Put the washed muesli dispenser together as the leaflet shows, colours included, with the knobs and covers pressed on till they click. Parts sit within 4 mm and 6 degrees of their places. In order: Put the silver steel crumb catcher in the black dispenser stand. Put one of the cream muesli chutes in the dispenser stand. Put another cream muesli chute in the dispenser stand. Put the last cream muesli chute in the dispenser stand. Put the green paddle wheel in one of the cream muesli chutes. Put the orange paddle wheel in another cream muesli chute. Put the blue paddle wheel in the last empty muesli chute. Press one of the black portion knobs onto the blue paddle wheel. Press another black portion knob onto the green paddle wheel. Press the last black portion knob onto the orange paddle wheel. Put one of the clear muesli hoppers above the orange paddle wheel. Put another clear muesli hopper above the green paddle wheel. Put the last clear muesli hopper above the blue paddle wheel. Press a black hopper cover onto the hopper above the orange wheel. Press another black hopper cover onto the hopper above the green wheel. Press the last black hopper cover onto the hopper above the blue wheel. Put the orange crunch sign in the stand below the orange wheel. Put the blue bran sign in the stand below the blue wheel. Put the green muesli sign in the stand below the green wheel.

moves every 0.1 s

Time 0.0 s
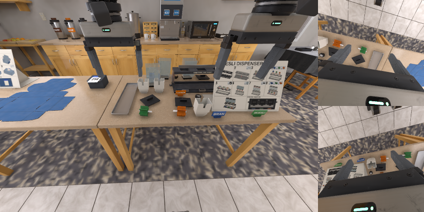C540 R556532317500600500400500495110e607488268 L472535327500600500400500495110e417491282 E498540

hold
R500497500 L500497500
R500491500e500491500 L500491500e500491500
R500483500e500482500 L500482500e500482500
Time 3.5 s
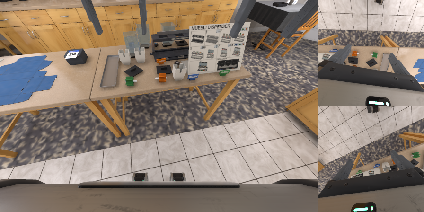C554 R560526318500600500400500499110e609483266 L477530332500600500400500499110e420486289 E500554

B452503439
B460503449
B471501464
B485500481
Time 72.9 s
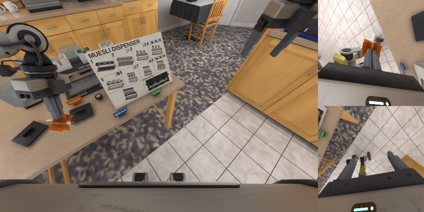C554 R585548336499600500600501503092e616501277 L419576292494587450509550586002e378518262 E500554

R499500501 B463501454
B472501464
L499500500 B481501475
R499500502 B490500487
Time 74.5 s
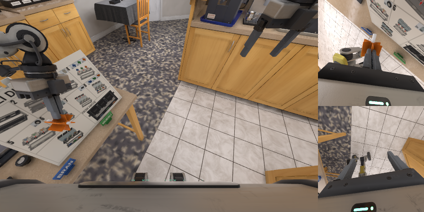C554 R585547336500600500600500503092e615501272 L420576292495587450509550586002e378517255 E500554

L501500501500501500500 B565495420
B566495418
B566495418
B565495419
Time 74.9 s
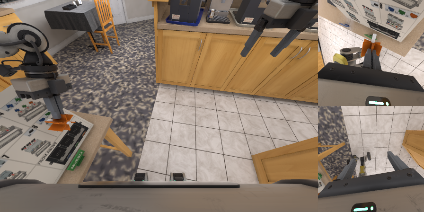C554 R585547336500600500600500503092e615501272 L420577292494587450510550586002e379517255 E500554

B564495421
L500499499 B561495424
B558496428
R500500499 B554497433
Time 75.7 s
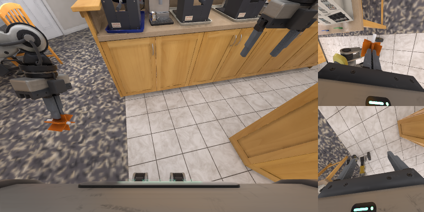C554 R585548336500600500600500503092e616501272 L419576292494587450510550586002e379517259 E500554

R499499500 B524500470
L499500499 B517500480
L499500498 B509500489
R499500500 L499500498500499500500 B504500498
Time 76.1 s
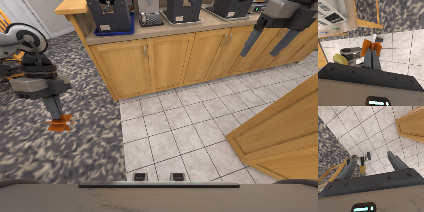C554 R585548336500600500600500503092e617501272 L419576291494587450509550586002e379517262 E500554

B504500505
B508500511
B514500517
B519500523
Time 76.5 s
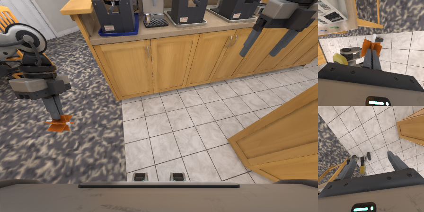C554 R584547337500600500600500503092e617501271 L419576292495587450509550586002e379517262 E500554

L500500500 B524501529
R499500500 B528501535
B532501541
R499500501 B537502547
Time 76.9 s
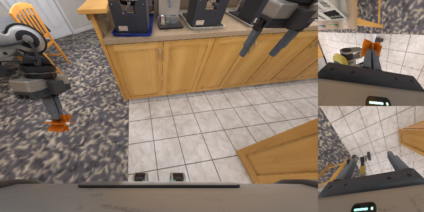C554 R584547337500600500600500503092e617501269 L419576291495587450509550586002e380517262 E500554

B541502552
B544502556
L499500500 B547502560
R500500500 B551503565
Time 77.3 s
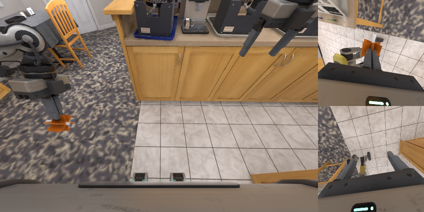C554 R584547337500600500600500503092e617501267 L419576291495587450509550586002e380517262 E500554

B555504569
B557504573
B559504576
B561504579
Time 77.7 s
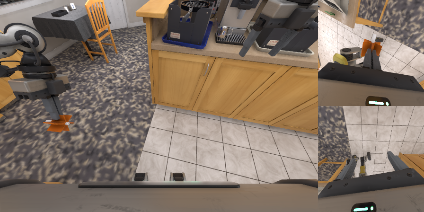C554 R584547337500600500600500503092e617501266 L419576291495587450509550586002e380517262 E500554

B564505581
R499500501 B565505582
B566505584
B567505585
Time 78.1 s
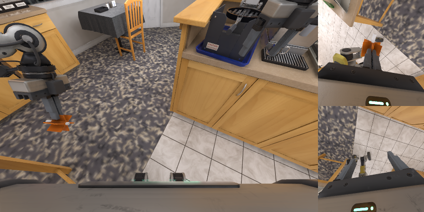C554 R584547337500600500600500503092e618501266 L419576291495587450509550586002e380517262 E500554

B568506586
B568506586
B567505586
B566505585
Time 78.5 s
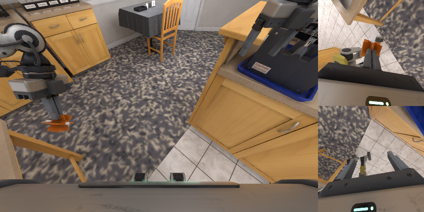C554 R584548337500600500600500503092e618501266 L419576291495587450509550586002e380517262 E500554

L500500499 B565505584
B564505582
B563505580
B561504578
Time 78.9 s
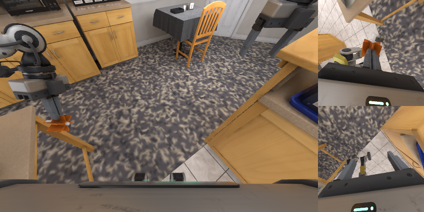C554 R584548337500600500600500503092e617501266 L419576291495587450509550586002e380517262 E500554

B559504575
B556504571
B553503567
B549503564
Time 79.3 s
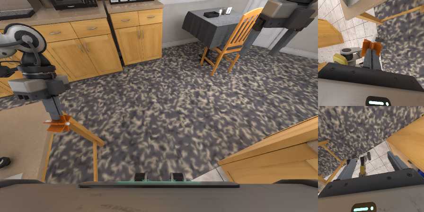C554 R584547337500600500600500503092e617501267 L419577291495587450509550586002e380517262 E500554

B546503560
B543502555
R500500499 L500500500 B539501549
R501500499 B535501544
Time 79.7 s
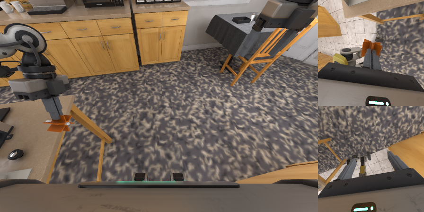C554 R584548337500600500600500503092e617501269 L419577291495587450509550586002e380517261 E500554

B530501539
B526501533
L500499500 B521501527
R501500499 B517500521
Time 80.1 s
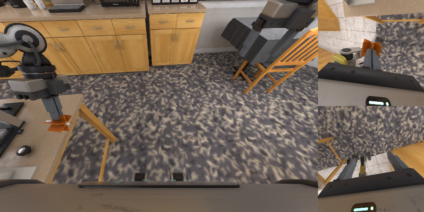C554 R584548337500600500600500503092e617501271 L419576291495586450509550586002e379517262 E500554

B512500515
R501500499 L501500500 B507500509
hold
B504500501
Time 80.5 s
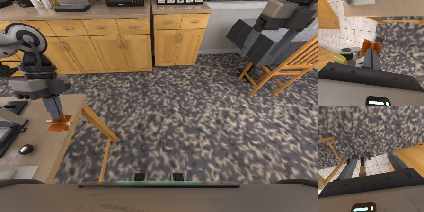C554 R584548337500600500600500503092e616501273 L419576291495587450509550586002e379517262 E500554

B510500501
B518500502
B525500503
L500500501 B531500504
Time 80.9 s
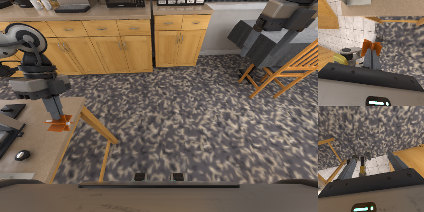C554 R584547337500600500600500503092e617501271 L419576291495587450509550586002e379517261 E500554

B537500505
B543500506
B548500507
B552500507
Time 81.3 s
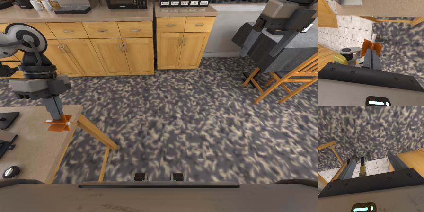C554 R584548337500600500600500503092e617501269 L419576291495587450509550586002e379517260 E500554

R500500500 B557501508
B561501508
B565501509
B567500509
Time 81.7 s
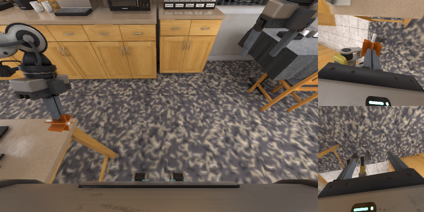C554 R584547337500600500600500503092e617501268 L419576292495587450509550586002e379517259 E500554

B570500509
B572501509
B573501510
B573501510
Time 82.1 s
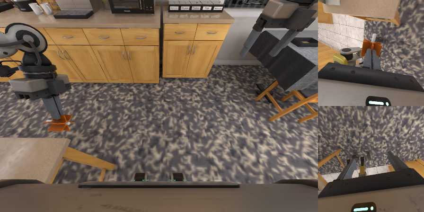C554 R584547336500600500600500503092e617501268 L419577291495587450509550586002e379517258 E500554

B573500510
B573501510
B572501510
R500500500 B570501509
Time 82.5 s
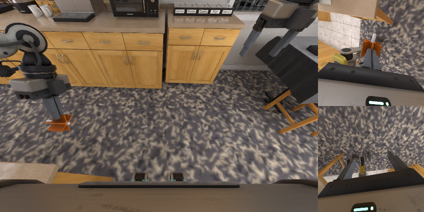C554 R584547336500600500600500503092e617501268 L419577291495587450509550586002e379517258 E500554

B567500509
B564500509
B560500508
B556501507
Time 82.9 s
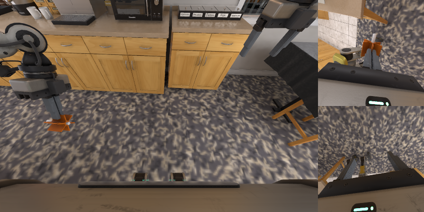C554 R584548336500600500600500503092e617501269 L419577291495586450509550586002e379517259 E500554

B551501507
B546500507
B541500506
B536500505
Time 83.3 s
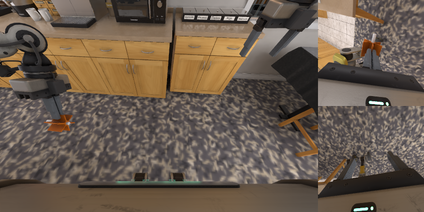C554 R584548336500600500600500503092e617501270 L419576291495586450509550586002e379517260 E500554

B529500504
B523500503
B516500502
B509500501
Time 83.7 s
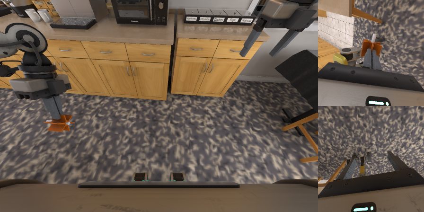C554 R584548336500600500600500503092e617501272 L419577291495586450509550586002e379517261 E500554

B504500501
B503500504
B507500510
B512500516
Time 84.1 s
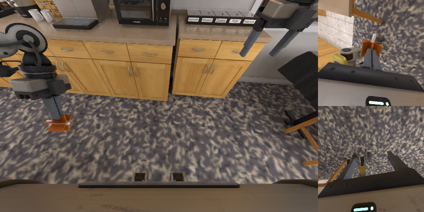C554 R584547337500600500600500503092e617501271 L419576292495587450509550586002e379517262 E500554

B518500523
R499500501 B522501529
L499500500 B526501535
B530501540
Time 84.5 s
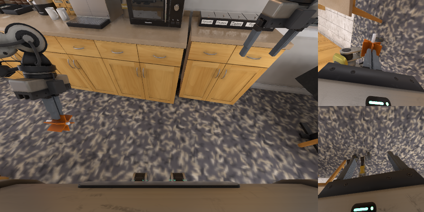C554 R584547337500600500600500503092e617501269 L419576291495587450509550586002e380517262 E500554

B534501546
R500501501 B538502552
B542502557
R499500501 B545503561
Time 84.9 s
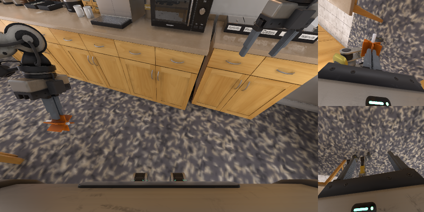C554 R584547337500600500600500503092e617501268 L419576291495587450509550586002e380517262 E500554

L500500500 B548503565
B551503569
B553503573
B556504576
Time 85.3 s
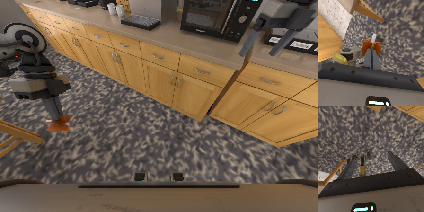C554 R584548337500600500600500503092e617501266 L419576291495587450509550586002e380517262 E500554

R499500500 B558505579
L499500500 B560505581
B561505583
B562505585
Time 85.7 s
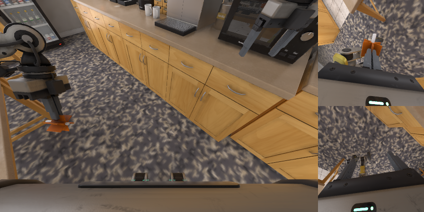C554 R584548337500600500600500503092e618501266 L419576291495587450509550586002e380517262 E500554

B562505586
B563505586
B563505586
B563505585
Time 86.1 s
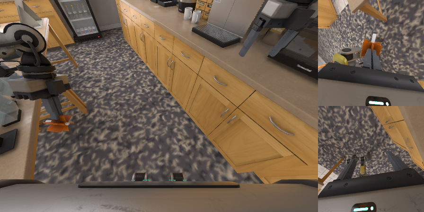C554 R584548337500600500600500503092e618501266 L419576291495587450509550586002e380517262 E500554

B562504584
B560504583
B559505581
B558505579
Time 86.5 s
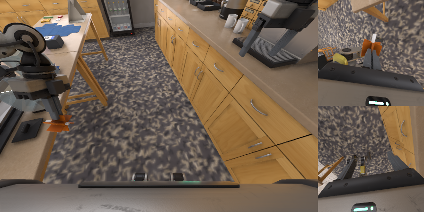C554 R584548337500600500600500503092e618501266 L419576291495587450509550586002e380517262 E500554

B556504576
B553503573
B550503569
B548503565
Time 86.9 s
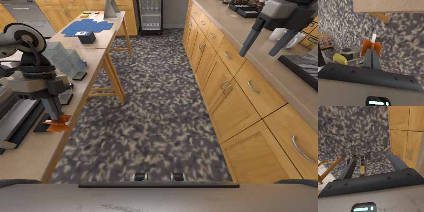C554 R584548337500600500600500503092e617501267 L419576291495587450509550586002e380517262 E500554

B545502561
B541502556
B537502551
B533502546
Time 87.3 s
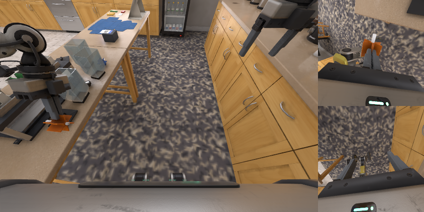C554 R584548337500600500600500503092e617501269 L419576291495587450509550586002e380517262 E500554

R500499499 L500500500 B530501540
B526500534
R501500499 L501500500 B521500528
R501500499 B516500523
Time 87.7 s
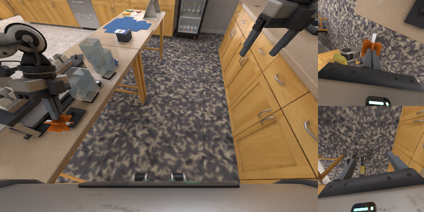C554 R584548337500600500600500503092e617501271 L419576291495586450509550586002e379517262 E500554

B511500516
R501500499 B507500510
L501499500
hold
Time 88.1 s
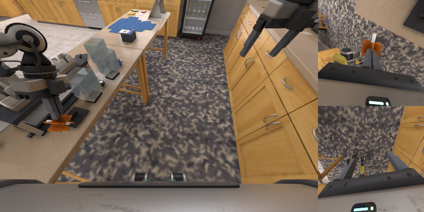C554 R584548336500600500600500503092e617501272 L419576291495586450509550586002e379517262 E500554

hold
hold
hold
B499500501
B495500507
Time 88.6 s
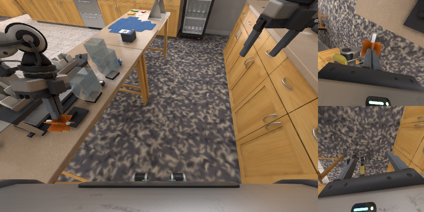C554 R584548336500600500600500503092e617501272 L419576291495586450509550586002e379517262 E500554

B490500513
B490500513
B497500508
B507500509
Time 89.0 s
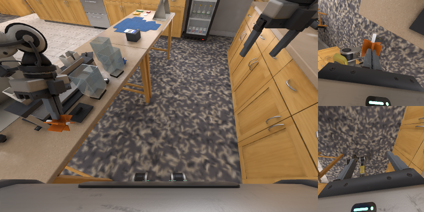C554 R584547337500600500600500503092e617501272 L419576292495587450509550586002e379517262 E500554

B517500519
B526501532
R498500501 B535501543
L499501500 B542502552
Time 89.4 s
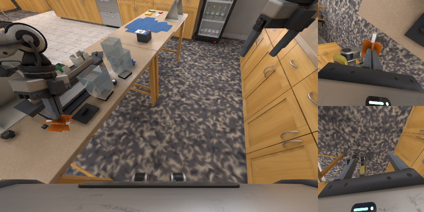C554 R584547337500600500600500503092e617501268 L419576291495587450509550586002e380517262 E500554

B549502560
L499500500 B554503567
R499500501 B558504573
B561505577
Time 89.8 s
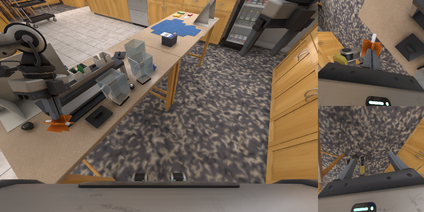C554 R584548337500600500600500503092e618501266 L419576291495587450509550586002e380517262 E500554

B563505579
B564505579
B562504578
B560504575
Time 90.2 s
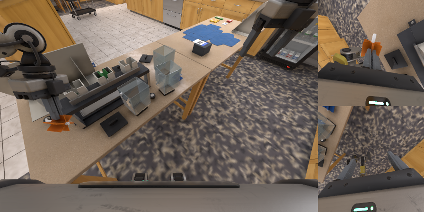C554 R584548337500600500600500503092e618501266 L419576291495587450509550586002e380517262 E500554

B556504571
B552503564
B546502557
B539502548
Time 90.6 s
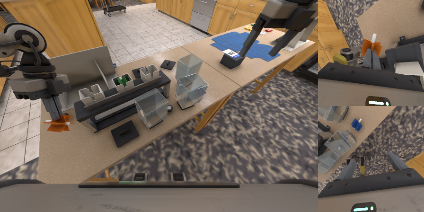C554 R584548337500600500600500503092e617501268 L419576291495586450509550586002e380517261 E500554

B530502539
B522501528
R501499498 B513500516
R502500498 L502499500
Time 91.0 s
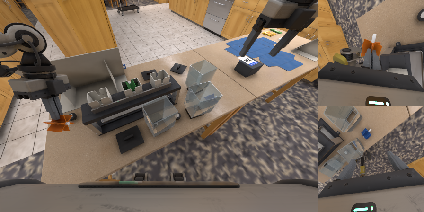C555 R584548336500600500600500503092e616501272 L419576291495586450509550586002e379517261 E500554

hold
hold
hold
R500500501
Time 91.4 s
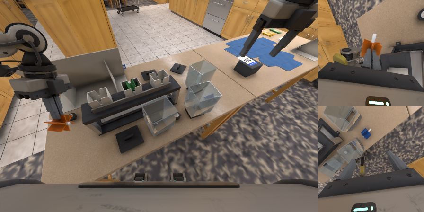C554 R584548336500600500600500503092e617501272 L419576291495587450509550586002e379517262 E500554

hold
hold
L501496501501502498500
L502491503503504496500
L503484504506506493500
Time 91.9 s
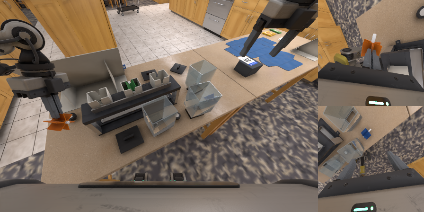C554 R584548336500600500600500503092e617501272 L420574292496588452513548587002e379517261 E500554

L505478506508508491500
L506475507509510489500
L506474507509512489500
L506473507510512489500
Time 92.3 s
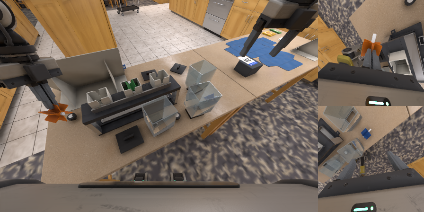C554 R584548336500600500600500503092e617501272 L422564295503593464532533589002e377516256 E500554

L506473507510512490500
L506473508510512490500
L506473508511512491500
L507474509511511491500
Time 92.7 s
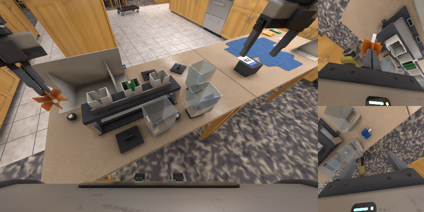C554 R584548336500600500600500503092e617501272 L425553298512597478551513585002e376515253 E500554

L509476510511511492500
L512483514512512492500
L515490518512512492500
L517498520512512493500
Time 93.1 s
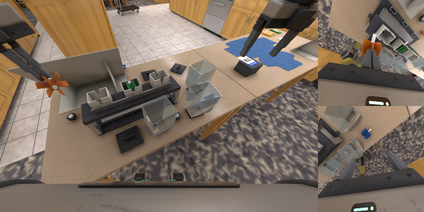C554 R584548336500600500600500503092e617501272 L430545304521597492566492575002e377514254 E500554

L517505521513512494500
L515513519514512494500e499502498
L513518516514512494500
L512521514514511495500
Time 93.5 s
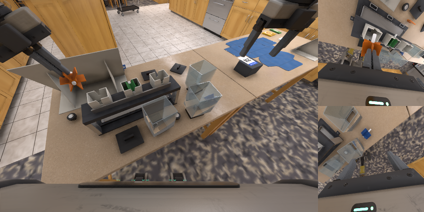C554 R584548337500600500600500503092e617501272 L436550312529595507576472558002e377515254 E500554

L511524513513511495500
L508525510511509496500
L505524507508506498500
L503519503505503499500
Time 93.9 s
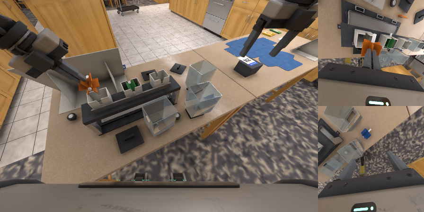C554 R584548336500600500600500503092e617501272 L440560317536592517581460542002e375519252 E500554

L501513501
L500506500
hold
hold
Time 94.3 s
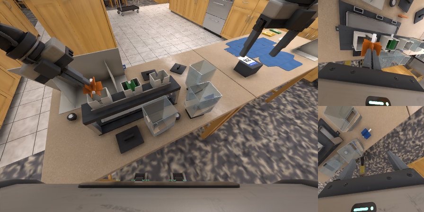C554 R584548336500600500600500503092e617501272 L440564317536591518582459541002e375520251 E500554

L500502500
L499504500
L499507499499500500500
L500509499
